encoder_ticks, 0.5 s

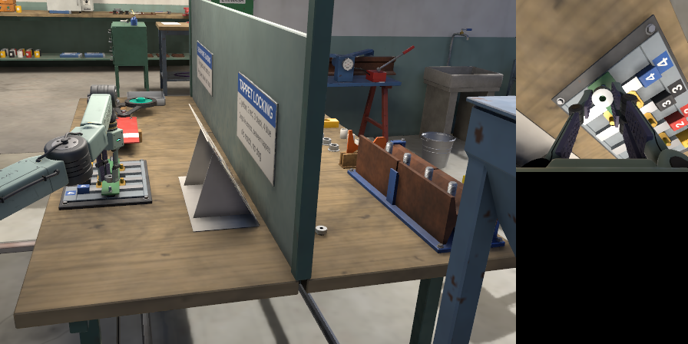R joints 14 100 -84 52 -86 101 -148, 877 136 87, 0 0 -100, -10 100 0, 29. Torso joints 601. Base. Camera -169 -972 675, 81 46 -36, 50 -87 3
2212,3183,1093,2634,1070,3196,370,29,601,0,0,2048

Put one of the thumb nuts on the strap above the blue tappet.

2218,3173,1090,2650,1067,3184,378,0,601,0,0,2048
